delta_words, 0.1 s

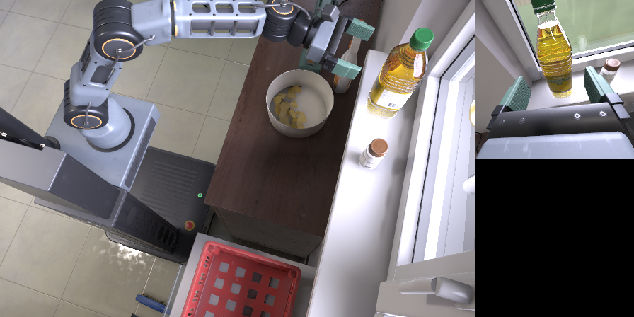R 212 710 491, 91 16 -37, -38 0 -93, 94. Camera 1237, -7 94 34, 100 7 0

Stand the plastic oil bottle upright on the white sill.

R left 22 up 4 away 9 tipaway 0
